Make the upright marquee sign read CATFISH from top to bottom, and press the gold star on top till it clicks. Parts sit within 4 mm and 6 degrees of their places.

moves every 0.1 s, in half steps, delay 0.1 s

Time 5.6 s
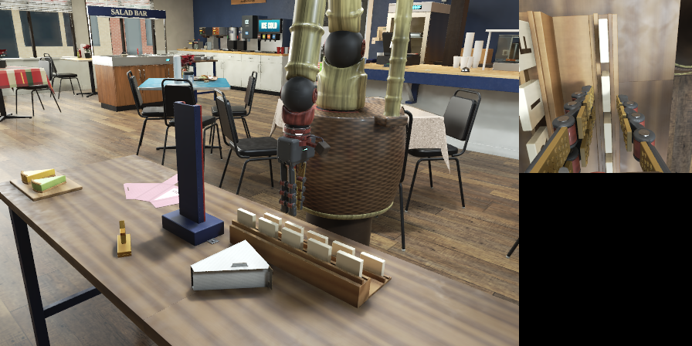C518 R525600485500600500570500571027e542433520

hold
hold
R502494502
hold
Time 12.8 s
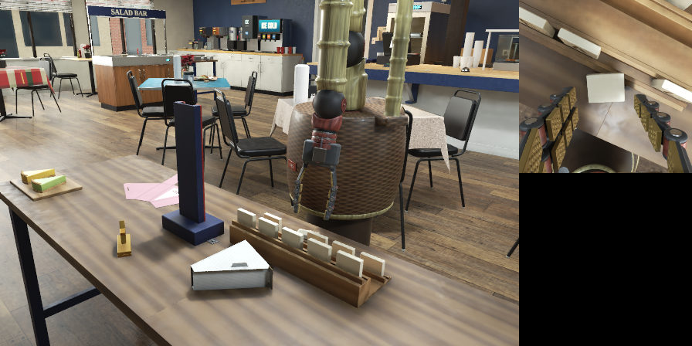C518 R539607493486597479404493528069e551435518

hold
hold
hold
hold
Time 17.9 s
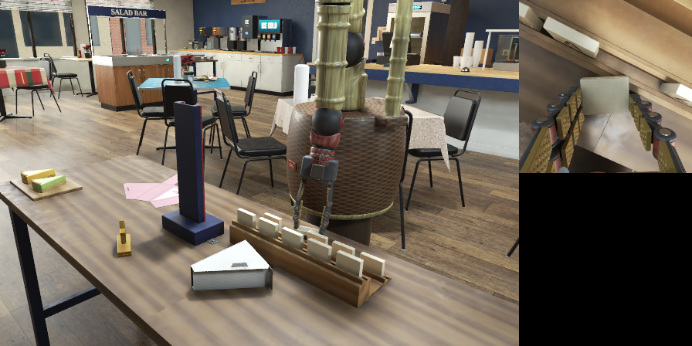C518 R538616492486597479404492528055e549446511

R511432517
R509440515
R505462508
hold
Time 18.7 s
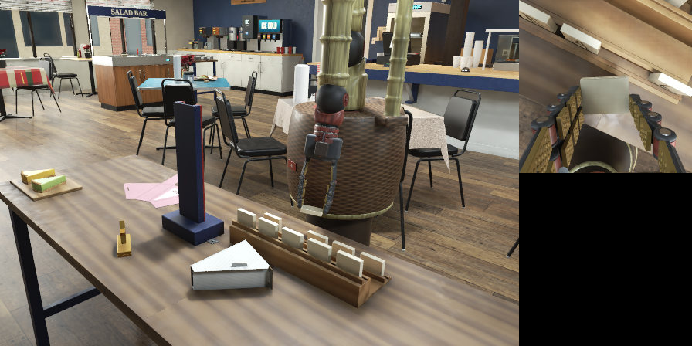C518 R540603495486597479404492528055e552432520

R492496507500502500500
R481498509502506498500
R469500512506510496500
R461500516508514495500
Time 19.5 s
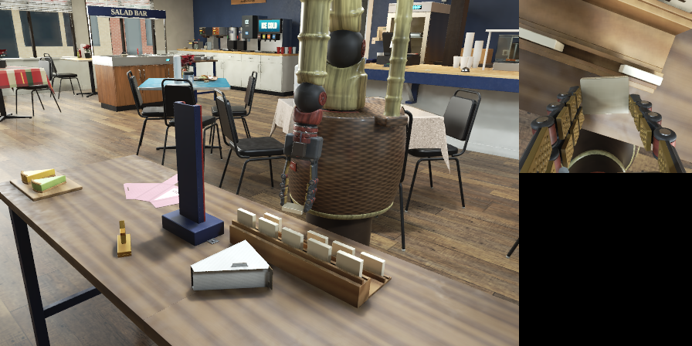C518 R527603500491599488409497541055e542432523

R437496542509522489500
R437494546509524487500e433502520
R439492548507524484500e430500524
R441490550505522484500
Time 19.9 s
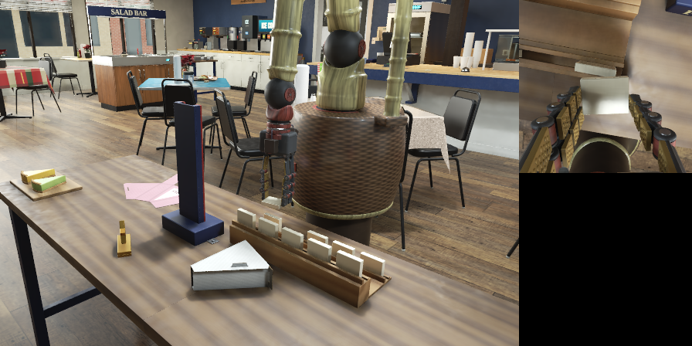C518 R513602508500600495416503555055e531432531

R445488551505520484500
R449486549505520486500
R457488547503518486500
R461486542501516488500
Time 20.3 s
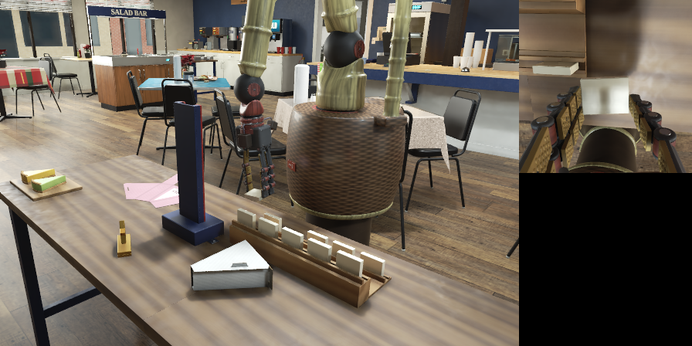C518 R501600518511599497426510567055e519432539

R470486536501514490500
R476488531501512492500
R482490523500508494500
R489494513
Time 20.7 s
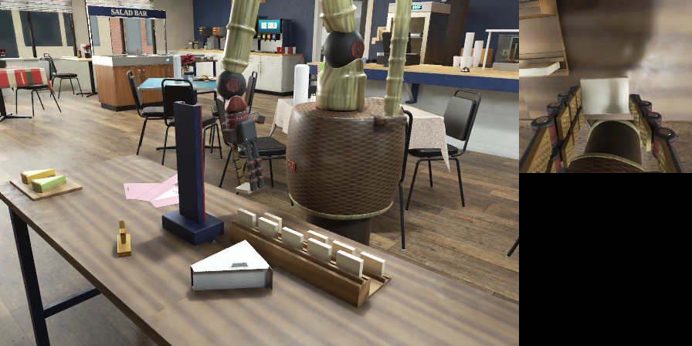C518 R495598525518598495434515573055e512431546

R495496508
hold
R502496502500502500500
hold
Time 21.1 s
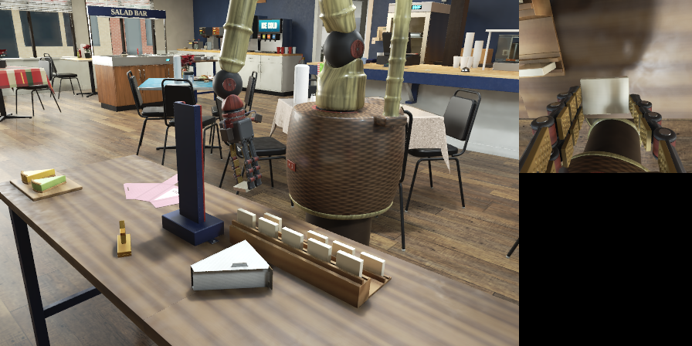C518 R494598526518598495434516574055e511431548

hold
R498496506500502498500
R493496510503504492500
R487498513503510484500
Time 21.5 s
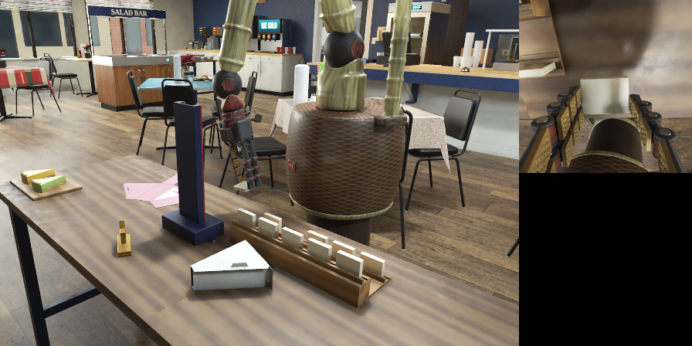C518 R493598526520598496436516575055e511431548

R479498519506516476500
R472498524508522472500
R472496526510522471500
R474498526510522469500
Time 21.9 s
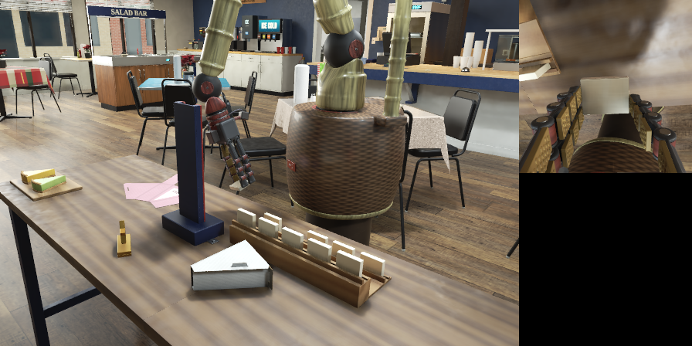C518 R489598530536593496449523583055e502436550

R476498525508524468500
R479498523508524468500
R479498521508524468500
R483500519510522469500
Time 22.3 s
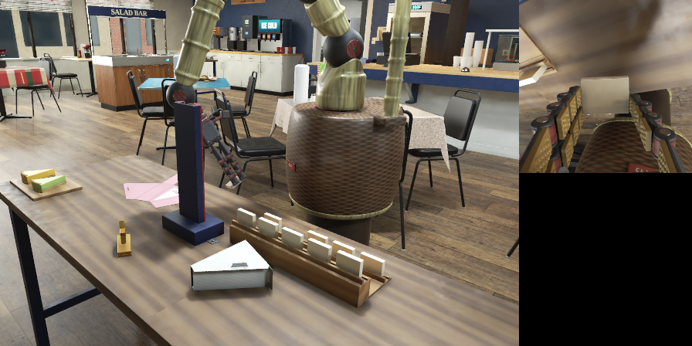C518 R483598534556583495469526591055e490445554

R483500517510522469500
R487500513508524468500
R489500511508524468500
R493502510508524468500
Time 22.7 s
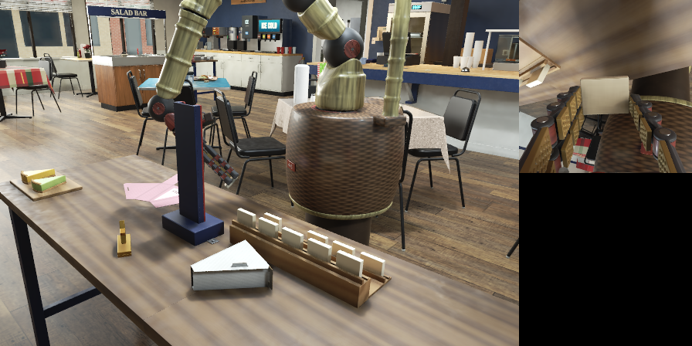C518 R480599537572569489492525597055e480457559

R495504508508524468500
R500510504508524468500
R500520504510522467500
R500530502510522467500
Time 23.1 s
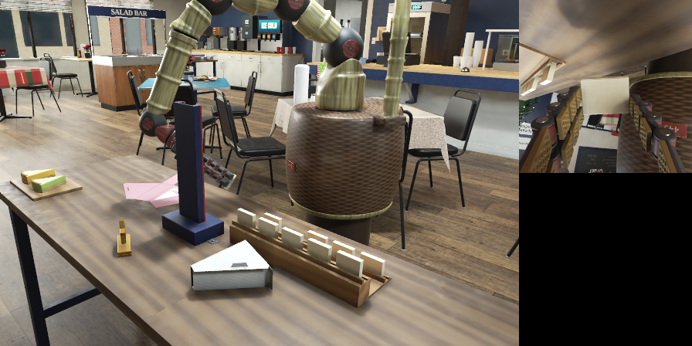C518 R479601538583552480513518598055e472470563

R500538502508524468500
R502542500508524470500
R502544502508522472500
R502538500505518478500
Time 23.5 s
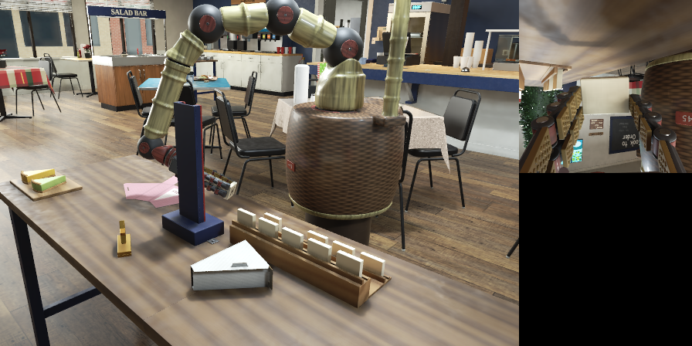C518 R478609539589533469531506595055e465490568

R502526500503512484500
R502510500503506492500
R504502498
hold
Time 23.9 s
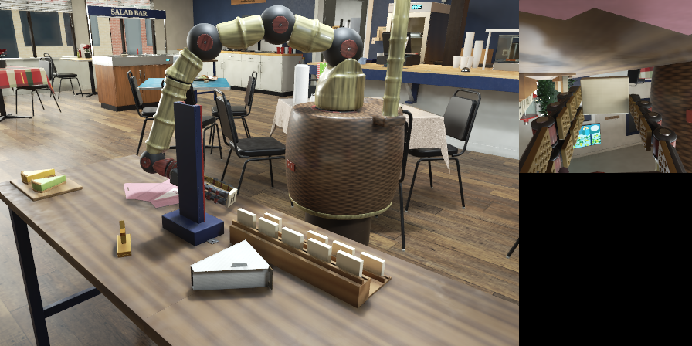C518 R478614539589525463539500592055e463503571

hold
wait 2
R502498502
R500502502498502496500
R500506500496502494500
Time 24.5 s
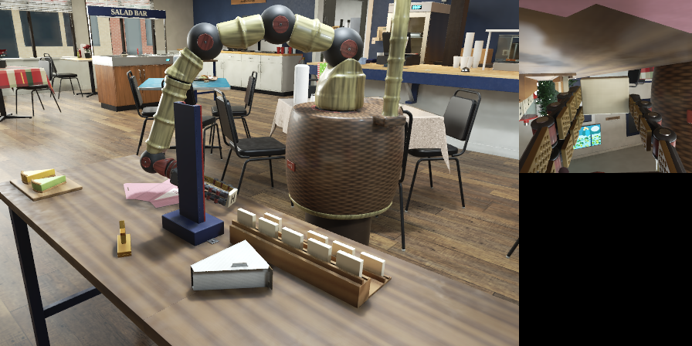C518 R478614539589525463539500592055e463502571

R502508500
R502506500
R502504500
R502504500
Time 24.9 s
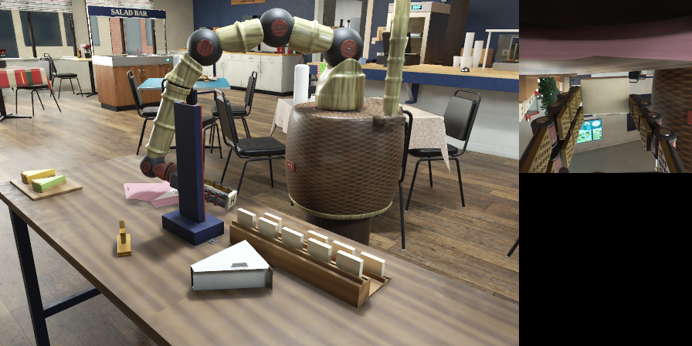C518 R478616539590522462539500592055e463507572

R502504500
R502504500
R502504500
R502502500
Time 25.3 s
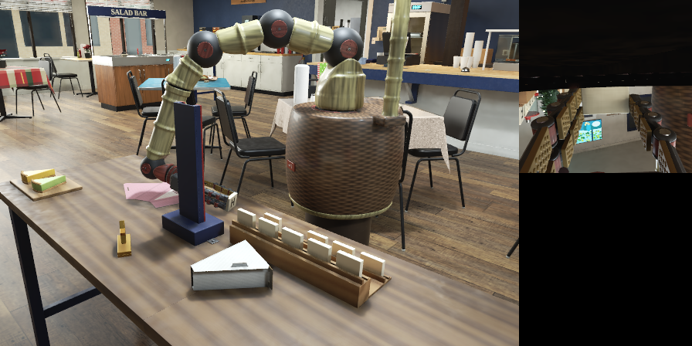C518 R478618539590522462539500592055e463508572

R502496500
hold
hold
hold
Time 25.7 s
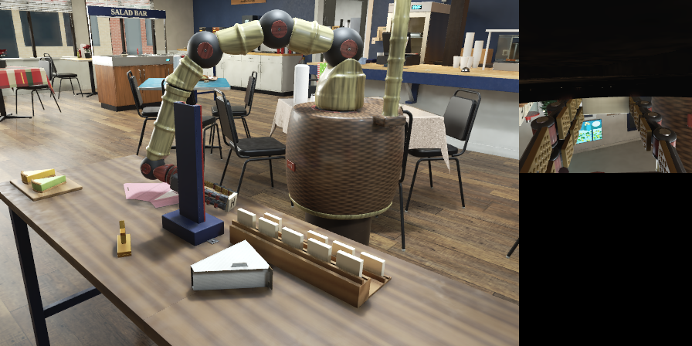C518 R478618538590522462539500592055e463508572

hold
hold
R502498502500500500517
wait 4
R502496500
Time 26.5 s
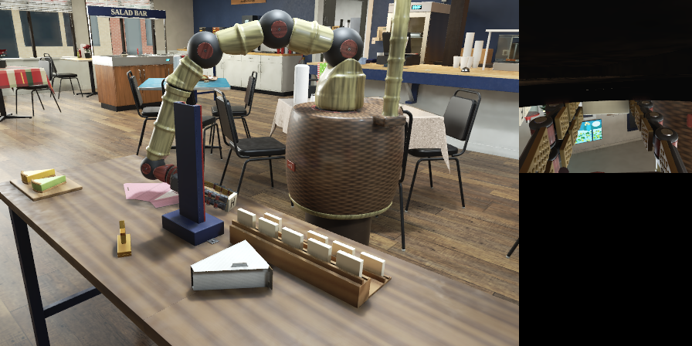C518 R478618539590522462539500592060e463508572

hold
hold
R502496500500500500504
R496494502
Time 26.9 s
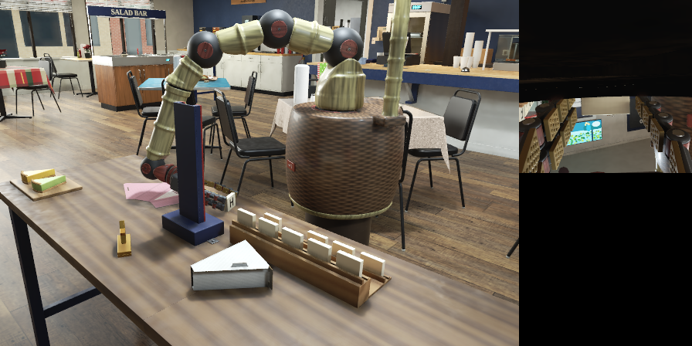C518 R478618539590522462539500592072e463508572

R488490507502502500500
R471480514506502502500
R461470520510504505500
R469460514515510509500
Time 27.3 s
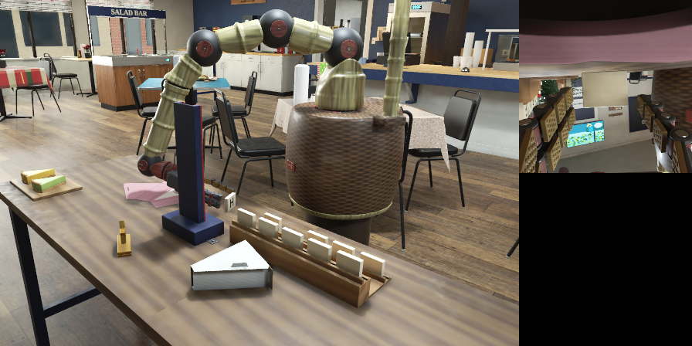C518 R475616540589523461540498592076e463507573

R490456505523516512500
R504454498529518516500
R508460497533518516500
R506468496533518516500
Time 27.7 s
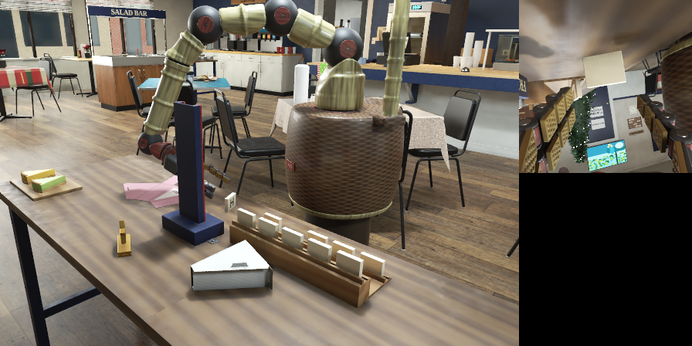C518 R471607542581539457551487585076e464490576

R506474496533518516500
R506478498533516518500
R506482498533514518500
R506486496533512518500
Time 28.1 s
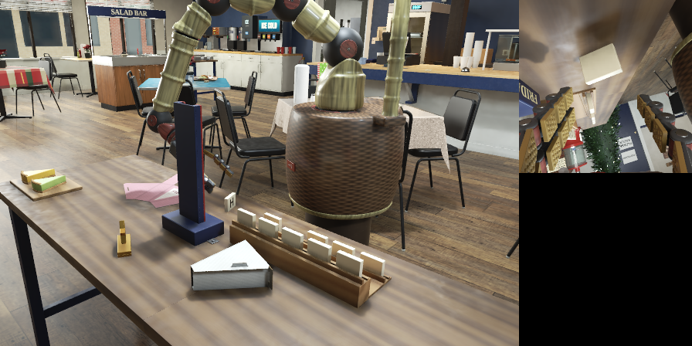C518 R472603541570559459564475573076e470470575

R508490497533510518500
R508490499535508518500
R508490499535508518500
R510490499535508518500
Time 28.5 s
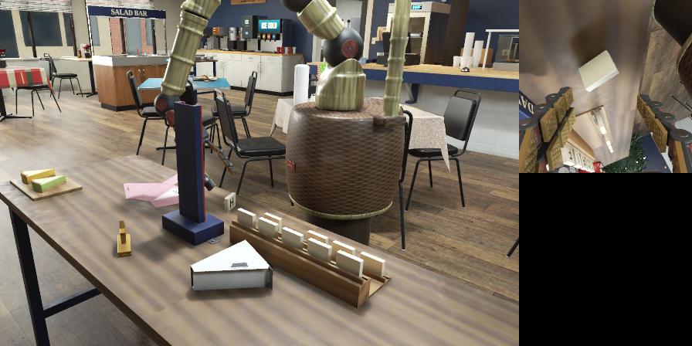C518 R473601540558576471573468560076e478456570

R512490499535510516460
R512490497535510516460
R512492497535510518460
R512492497533512518500
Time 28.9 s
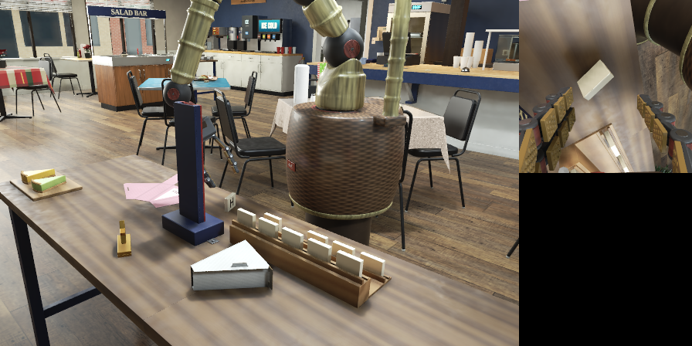C518 R475600540546588487581464546076e486445563

R512492499531516520460
R510492499529520520500
R510494499527522520500
R510494499523526520500
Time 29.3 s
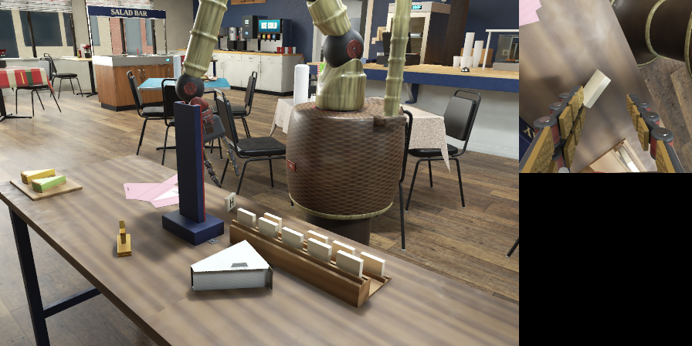C518 R478599539533594502591468527047e495439555

R508496499517530519500
R508498501511532519500
R506502500507534518500
R506506500503536518500
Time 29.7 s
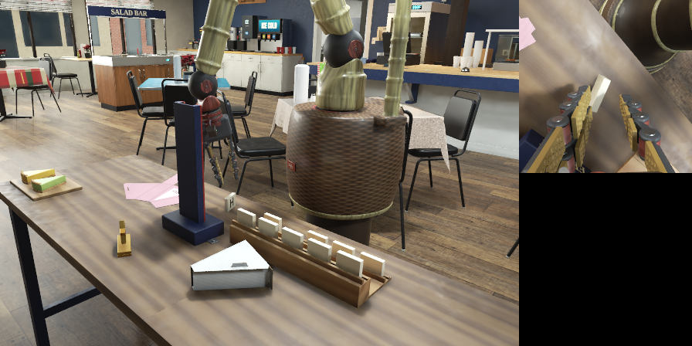C518 R479599538521598507598479504035e500435551

R506510500499536518500
R504512500497536518500
R504514500497534518500
R502512500497530516500
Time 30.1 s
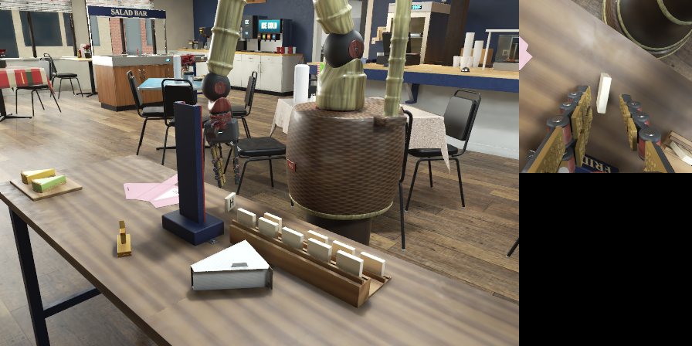C518 R480601538511599503598490481035e503433551

R504510500497526514500
R502506502497518510500
R502502502498512506500
hold
